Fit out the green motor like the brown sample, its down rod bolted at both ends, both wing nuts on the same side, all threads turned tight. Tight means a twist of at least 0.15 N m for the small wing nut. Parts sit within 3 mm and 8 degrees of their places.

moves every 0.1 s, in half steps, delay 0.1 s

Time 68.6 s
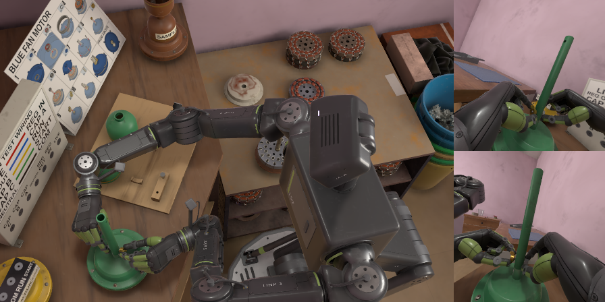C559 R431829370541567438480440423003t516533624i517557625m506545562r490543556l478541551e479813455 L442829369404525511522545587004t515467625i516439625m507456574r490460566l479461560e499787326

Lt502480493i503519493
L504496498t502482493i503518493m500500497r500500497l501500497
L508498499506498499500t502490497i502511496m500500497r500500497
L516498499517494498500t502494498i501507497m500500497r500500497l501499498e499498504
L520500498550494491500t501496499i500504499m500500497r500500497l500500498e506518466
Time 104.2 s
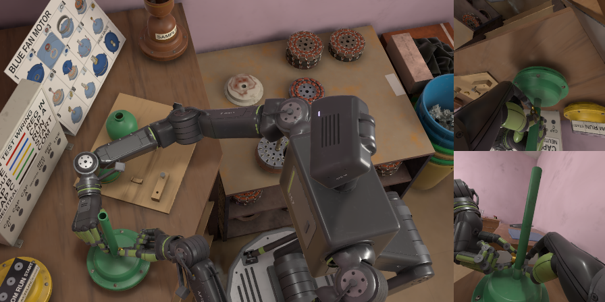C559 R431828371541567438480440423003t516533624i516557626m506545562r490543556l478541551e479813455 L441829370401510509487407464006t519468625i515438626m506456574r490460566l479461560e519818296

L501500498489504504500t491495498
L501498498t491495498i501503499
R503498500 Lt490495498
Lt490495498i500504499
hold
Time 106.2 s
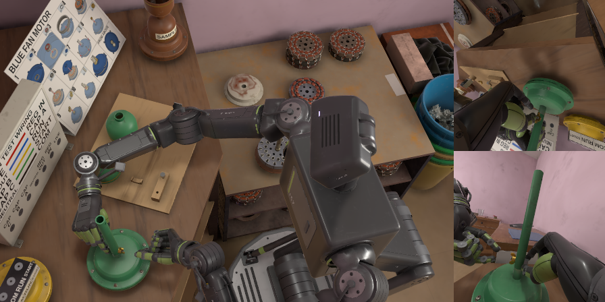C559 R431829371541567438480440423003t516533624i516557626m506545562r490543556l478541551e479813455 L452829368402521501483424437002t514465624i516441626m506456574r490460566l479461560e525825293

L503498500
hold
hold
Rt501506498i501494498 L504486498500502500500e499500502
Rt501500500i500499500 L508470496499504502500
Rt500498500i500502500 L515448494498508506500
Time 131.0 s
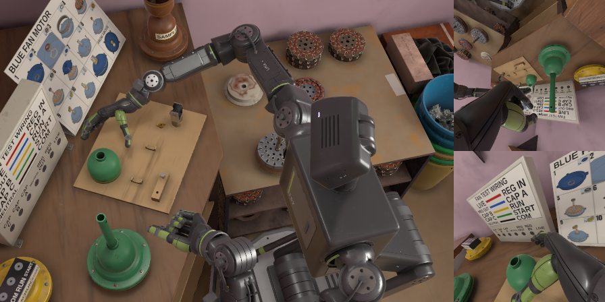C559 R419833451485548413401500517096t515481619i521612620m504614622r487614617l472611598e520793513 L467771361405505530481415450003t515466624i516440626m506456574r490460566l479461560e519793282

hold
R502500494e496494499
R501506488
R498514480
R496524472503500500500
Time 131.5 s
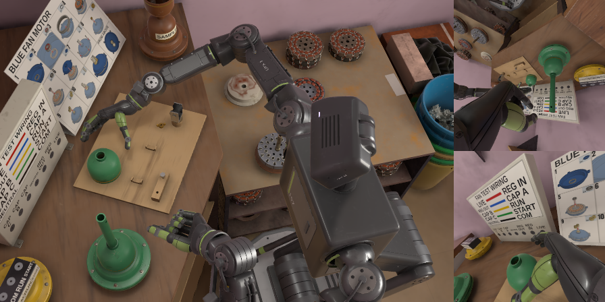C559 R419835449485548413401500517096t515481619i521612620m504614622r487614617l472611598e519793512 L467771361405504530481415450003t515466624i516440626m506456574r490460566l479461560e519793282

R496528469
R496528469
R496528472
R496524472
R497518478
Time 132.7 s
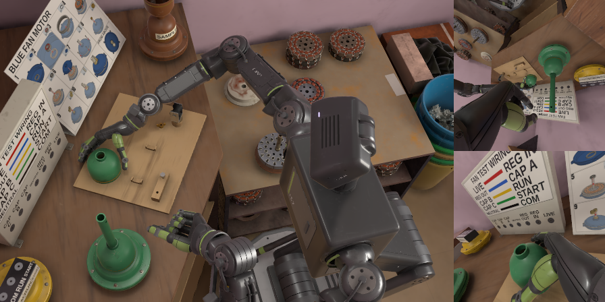C559 R417845439486549414401500517096t515481619i521612620m504614622r487614617l472611598e513799508 L467771361405504530481415451003t515466624i516440626m506456574r490460566l479461560e519793282

R503496500499500502500
R502494501
R502494501
R502492501
hold
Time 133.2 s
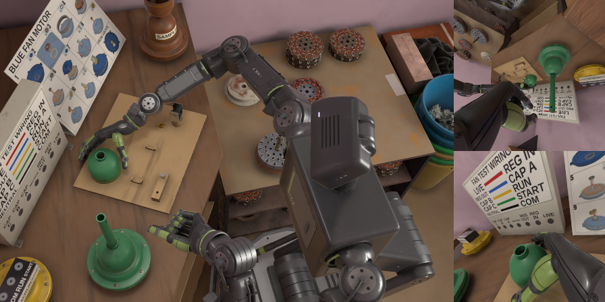C559 R417845440485549414401500517096t515481619i521612620m504614622r487614617l472611598e513799509 L467771361405505530481415451003t515466624i516440626m506456574r490460566l479461560e519793282

hold
hold
Rt500511505i500490505m500487503r500489504l500486509
hold
Rt500510504i500489504m500489503r500491503
Rt500506502i500491501m500492501r500492501l501494503
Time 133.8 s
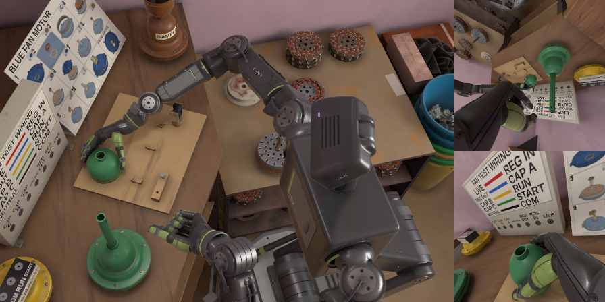C559 R417845440485549414401500517096t515491624i521602625m504601625r487603621l472598606e513799509 L467771361405505530481415451003t515466624i516440626m506456574r490460566l479461560e519793282

Rt500504501l501498501
Rt500496499i500495500m499500500r500494500l500497501
Rt500499500i499498501m500499501r500495500
Rt500509502i499495502m500497501l500499500
Rt500519503i499493501m500494500
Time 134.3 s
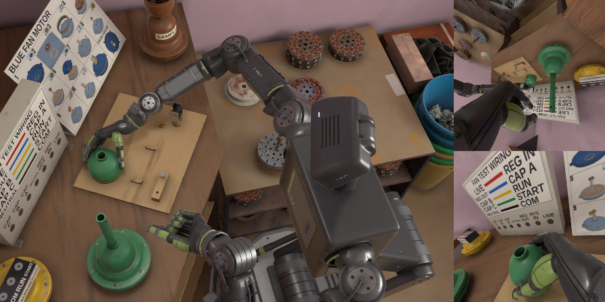C559 R417845440485549414401500517092t515490624i521596626m504598626r487596621l472594607e513799509 L467771361405505530481415451003t515466624i516440626m506456574r490460566l479461560e519793282

Rt500519503i500492501l500501500
Rt499521503i500488500m500491499r500496501l500497501
Ri500487500m500490499l500496502
Rm500490500
Rm500492500r501497500
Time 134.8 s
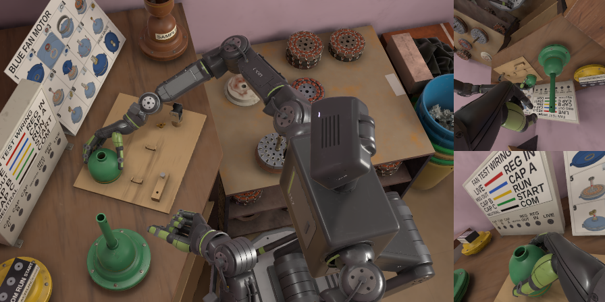C559 R417845440485549414401500517088t516492624i521594625m504596625r487595622l472591609e513799509 L467771361405505530481415450003t515466624i516440626m506456574r490460566l479461560e519793282

Rt498521503i499490501
R503492500
R503482500
R501466498499500502500
R501446498499500504500
R504440495499502507500
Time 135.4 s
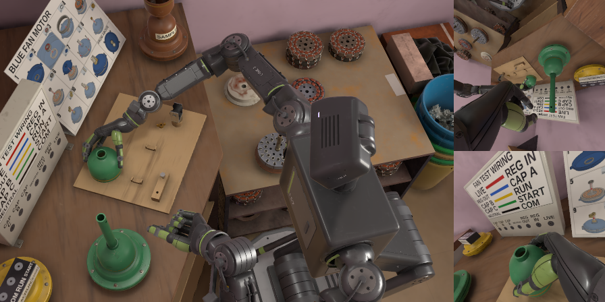C559 R417840440485548414401499517088t515493624i521595625m504596625r487596621l472590609e514796510 L467771361405505530481415451003t515466624i516440626m506456574r490460566l479461560e519793282

R506444489501504511500
R507448488503504515500
R505450486502502517500
R507458485502502517500
R508470483502502514500e498476503
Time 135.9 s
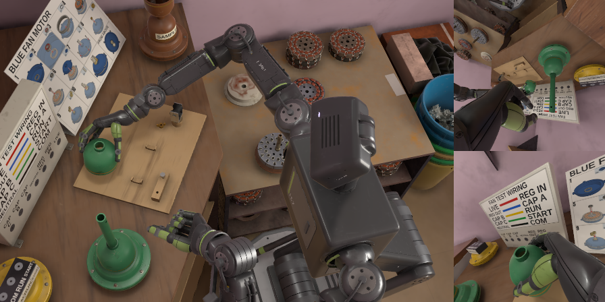C559 R417826438477547415403487519088t515493624i521595625m504596625r487596621l472590609e516789512 L467771361405504530481415451003t515466624i516440626m506456574r490460566l479461560e519793282

R505476486502504514500e496468499 Le498500499
R506476489502504514500
R507476488503504515500
R507478488503504515500
R507478488502504514500
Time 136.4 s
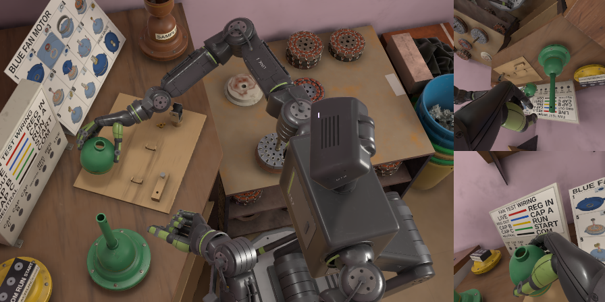C559 R418820435467545417406473522087t515493624i521595625m504596625r487596621l472590609e516784512 L467771361405505530481415451003t515466624i516440626m506456574r490460566l479461560e519793282

R507478488502504514500
R507476488502504514500
R511458476505506529500
R517432458511512554500
R520416445511516567500
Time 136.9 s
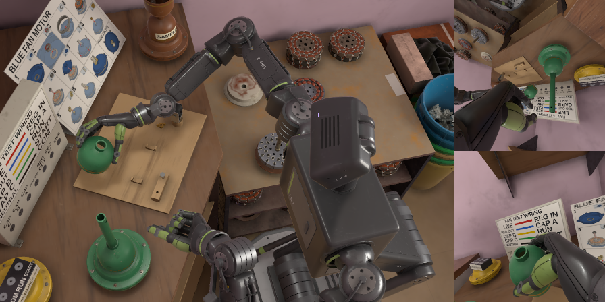C559 R419812431454539421416452526087t514493624i521595625m504596625r487596621l472590609e515784511 L467771361405505530481415451003t515466624i516440626m506456574r490460566l479461560e519793282

R520412442510516571500
R520414445510516571500
R520416445510516571500e439498458
R518416443510516571500e435494450
R516414444510516571500
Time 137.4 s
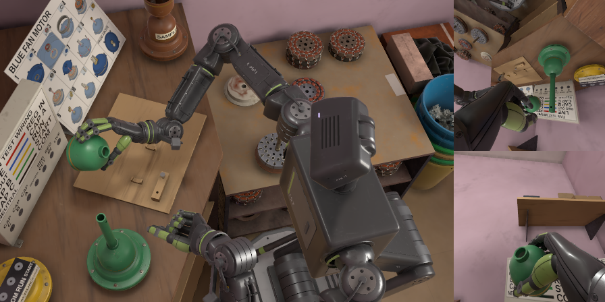C559 R423787416426505433469409527088t514492624i521594625m504596625r487596621l472590609e500784501 L467771361405505530481415451003t515466624i516440626m506456574r490460566l479461560e519793282

R516422444512514570500
R516432444514512569500
R517446442519510570500
R517462439524508567500e456490443
R515474438528506565500e462478445
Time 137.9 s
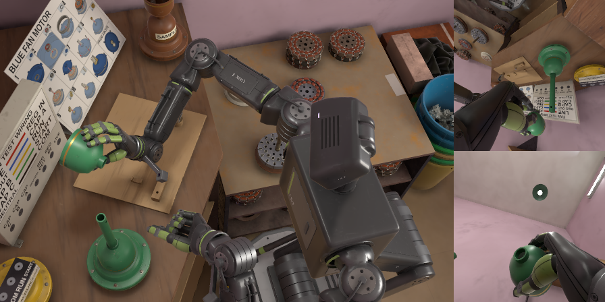C559 R427768401429463439536408513088t514492624i521594625m504596625r487596621l472590609e486783487 L467771361405505530481415451003t515466624i516440626m506456574r490460566l479461560e519793282

R515482435533504566500
R515488435535504565500
R515488435534504564500
R515486435534504564500
R515486435534504564500e482456445
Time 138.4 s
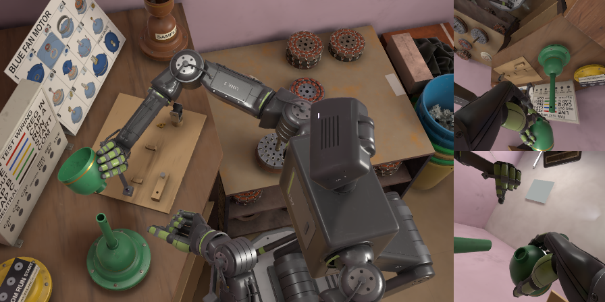C559 R432764383456447428584447488088t514492624i521594625m504596625r487596621l472590609e479776473 L467771361405505530481415450003t515466624i516440626m506456574r490460566l479461560e519793282

R514486443530504559500
R514484450526502551500
R511488463522502537500
R508492476514502524500
R504494488507502513500t500520504i500490501r499497501
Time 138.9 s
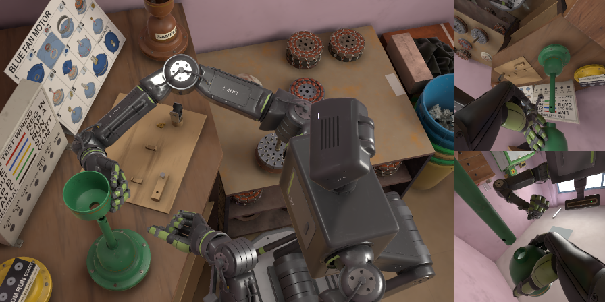C559 R435761369479451416598496478088t514492624i521594625m504596625r487596621l472590609e477766463 L467771361405504530481415450003t515466624i516440626m506456574r490460566l479461560e519793282

hold
hold
Rt500519503m501491500r500498500
hold
hold
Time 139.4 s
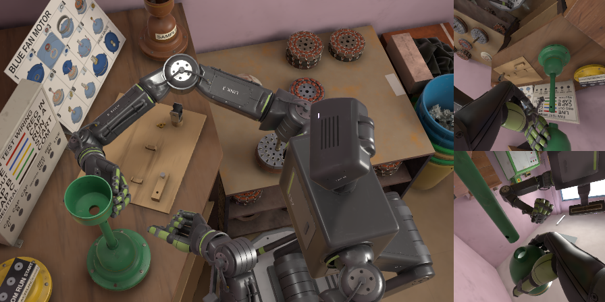C559 R435761368480452415597500477088t515493625i521595625m504597625r486597622l472590609e477766463 L467771361405504530481415450003t515466624i516440626m506456574r490460566l479461560e519793282

R503498500
Rt498519503m500490500r501497500
R504500501
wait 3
R503498500
R504500498
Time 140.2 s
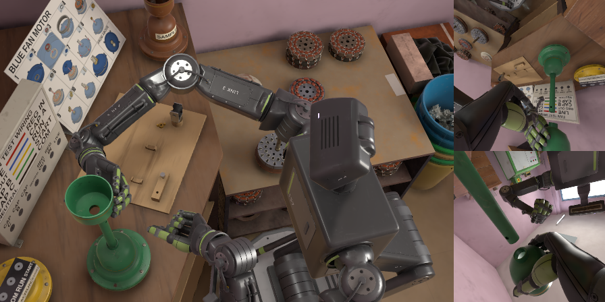C559 R436762369480451415597500478088t515493624i521595625m504597625r487597621l472590609e477766463 L467771361405504530481415450003t515466624i516440626m506456574r490460566l479461560e519793282

R506504499
R504508501498500499500
R503508502
R504508501
R506508499498500499500
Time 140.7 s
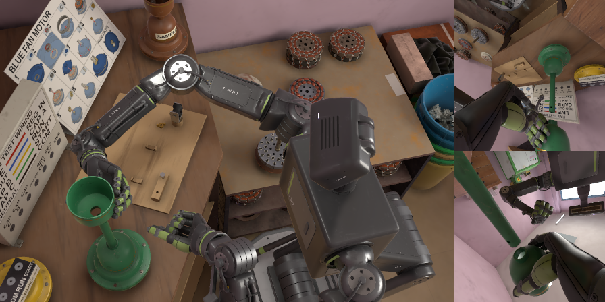C559 R436764369480451415597499477088t515493624i521595625m504597625r487597621l472590609e476767463 L467771361405505530481415450003t515466624i516440626m506456574r490460566l479461560e519793282

R504508501
R504508501
R506508502498500499500
R506508502e500498497
R504508501e498500496
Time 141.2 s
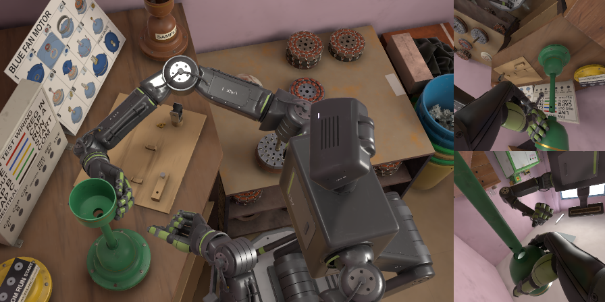C559 R437767369479450416597497477088t515493624i521595625m504597625r487597621l472590609e476769464 L467771361405505530481415450003t515466624i516440626m506456574r490460566l479461560e519793282

R504506501500500500500
R504508501500500497500
R504508501
R503508500
R503508500
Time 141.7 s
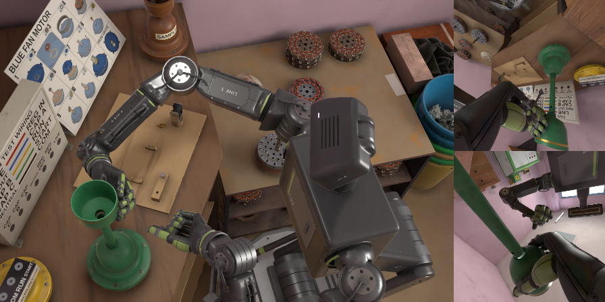C559 R437770369479450416597496477088t515493624i521595625m504597625r487597621l472590609e476770464 L467771361405504530481415450003t515466624i516440626m506456574r490460566l479461560e519793282

R503508500
R503506500
R503504500
hold
hold
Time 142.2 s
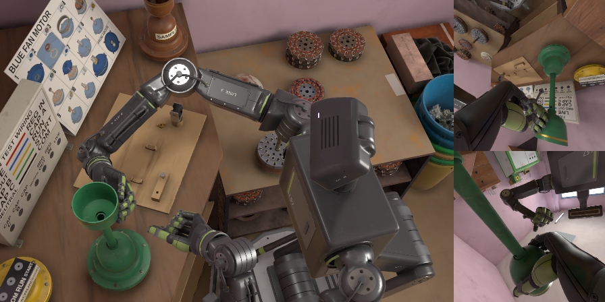C559 R437771369479450416597496478088t514493624i521594625m504597625r487597621l472590609e476771464 L467771361405505530481415450003t515466624i516440626m506456574r490460566l479461560e519793282

R504508501t500519503r500496501
R504522501
R504540501
R504554501e493528489
R504564501e493532487
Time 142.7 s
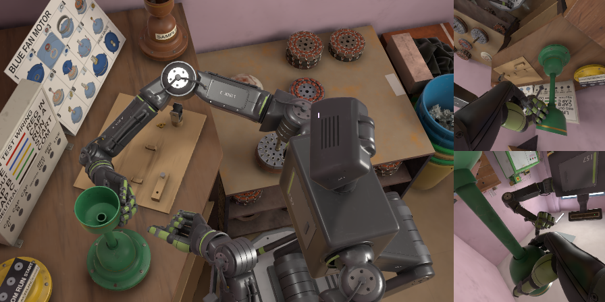C559 R437780370479450416597496478088t515492624i521594626m504597625r487596622l472590609e475775463 L467771361405504530481415450003t515466624i516440626m506456574r490460566l479461560e519793282

R504568501t500519503r501498500e492536484
R504570501e494546488
R504568501e496554492 Le501500498
R504564501
R504560501
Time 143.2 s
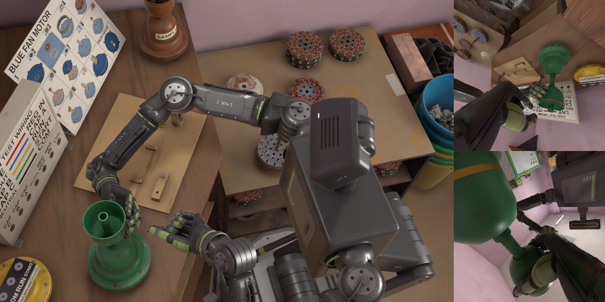C559 R438799370479449416597496478088t515492624i522594626m504597625r488597621l472590609e474788460 L467771361405505530481415450003t515466624i516440626m506456574r490460566l479461560e519793282

R504544501501500498500
R504528501
R504512501
hold
R504498501
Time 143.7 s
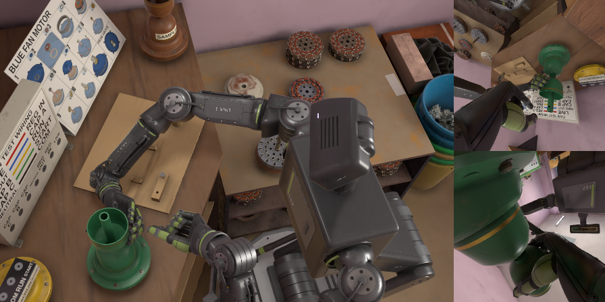C559 R438807370479450416597496478088t514492624i522593626m504596625r488596621l472590609e474793459 L467771361405504530481415450003t515466624i516440626m506456574r490460566l479461560e519793282

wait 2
R504500501
R503502500
R501504498t502520503i498491500m500492500r500497500
R500504500
R502504501
